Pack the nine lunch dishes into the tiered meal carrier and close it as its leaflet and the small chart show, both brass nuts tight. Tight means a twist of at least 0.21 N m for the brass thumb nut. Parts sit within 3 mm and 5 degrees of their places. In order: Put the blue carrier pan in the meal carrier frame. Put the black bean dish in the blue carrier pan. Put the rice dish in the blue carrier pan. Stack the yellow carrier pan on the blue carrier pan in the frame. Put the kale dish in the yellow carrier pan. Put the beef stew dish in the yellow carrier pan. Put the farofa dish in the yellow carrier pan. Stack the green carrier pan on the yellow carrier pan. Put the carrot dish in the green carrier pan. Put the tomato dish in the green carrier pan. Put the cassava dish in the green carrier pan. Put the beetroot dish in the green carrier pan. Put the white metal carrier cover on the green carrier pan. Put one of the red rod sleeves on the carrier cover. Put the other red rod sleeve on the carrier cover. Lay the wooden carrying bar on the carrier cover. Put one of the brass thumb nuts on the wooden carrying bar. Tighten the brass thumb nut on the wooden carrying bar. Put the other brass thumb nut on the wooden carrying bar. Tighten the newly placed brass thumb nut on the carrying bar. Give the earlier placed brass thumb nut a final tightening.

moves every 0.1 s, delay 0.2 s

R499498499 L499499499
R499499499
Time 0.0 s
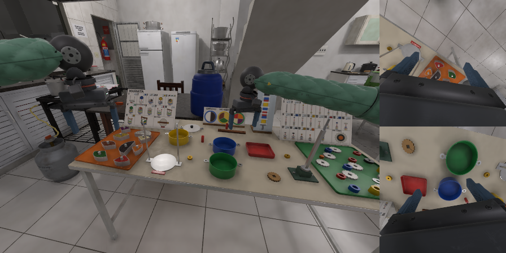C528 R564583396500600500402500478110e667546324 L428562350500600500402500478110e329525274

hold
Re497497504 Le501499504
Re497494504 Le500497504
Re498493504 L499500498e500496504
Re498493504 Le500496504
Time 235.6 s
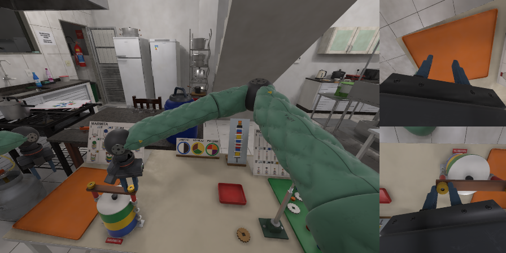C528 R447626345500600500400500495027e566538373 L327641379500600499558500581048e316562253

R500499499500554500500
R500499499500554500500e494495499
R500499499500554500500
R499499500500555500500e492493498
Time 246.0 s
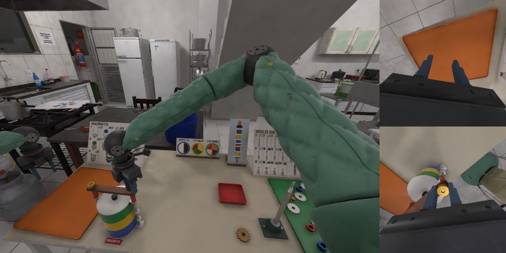C528 R447626345501600500579499438027e558513365 L327641379500600499558500581048e316562254

hold
R499498500501508500500
R499498500501514500500
R499498500500510501500
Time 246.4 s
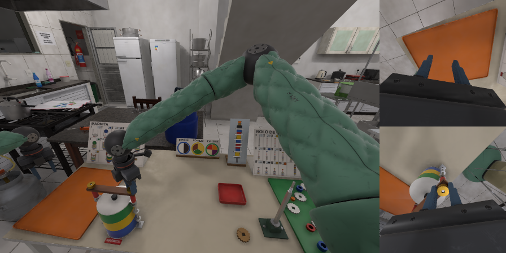C528 R447626345500600499575499434027e558513365 L327641379500600500558500581048e316562254

hold
hold
R500498501501500501510
hold
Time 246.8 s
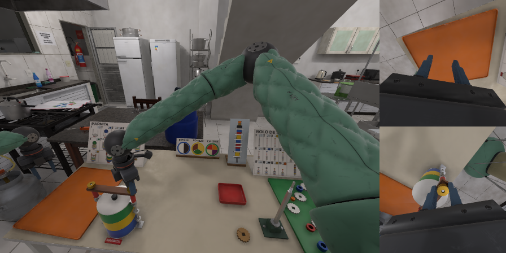C528 R447626345501600499566499424027e557512365 L327641379500600500558500581048e316563254

hold
hold
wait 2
R501497499
R502492499500500500500
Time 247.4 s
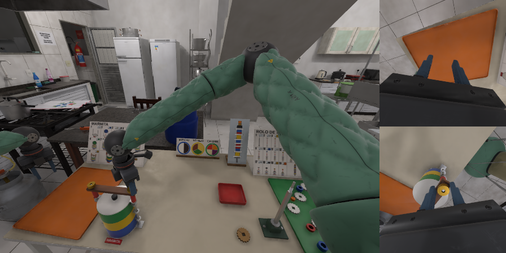C528 R447626345500600500565500424037e557512365 L327641379500600500558500581048e316562254

R502485499
R501476499500495500500e502494497
R501469499500488500500
R499464499500476500500
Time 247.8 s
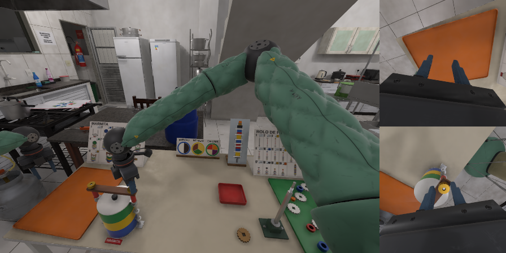C528 R447622345500600500566500425037e559508363 L328641379500600500558500581048e317562254

R498463500500464500508
R495470500500457500500
R492478500500454500500
R490488500500454500500e491519509
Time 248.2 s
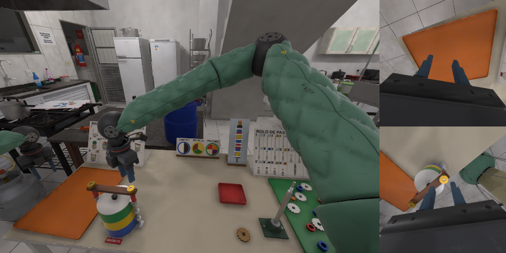C528 R446608345500600500587500451043e563507363 L327641379500600500558500581048e316562254

R488494501500455500500e488520509
R487496500500454500500e486522509
R488497500500454501500e486523509
R488497500500454501500
